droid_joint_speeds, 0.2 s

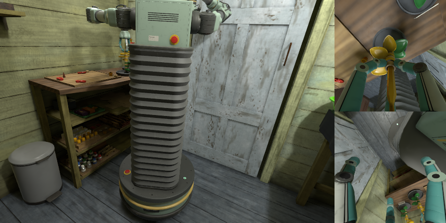R joints 103 27 -49 140 -98 139 162, 239 -138 1171, 0 0 -100, 0 100 0, 142, tips 0 -82 147, 71 41 147, -71 41 147. L joints 97 56 -93 89 -122 112 -33, 522 369 1008, 0 -2 -100, 87 -50 1, 23, tips 0 18 146, 15 -9 146, -19 -11 146. Torso joints 382. Base. Camera -997 -95 1117, 92 5 -39, 8 -100 6

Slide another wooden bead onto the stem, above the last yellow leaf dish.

[0.00, 0.00, 0.00, 0.00, 0.00, 0.00, 0.00, 0.00, 0.000, 0.000, 0.000, 0.000, 0.000, 0.000, 0.000, 0.000, 0.000, 0.00, 0.00, 0.00, 0.00, 0.00, 0.00, 0.00, 0.80, 0.000, 0.019, 0.000, 0.014, -0.007, 0.000, -0.016, -0.008, 0.001, 0.000, 0.000, 0.000, 0.00]
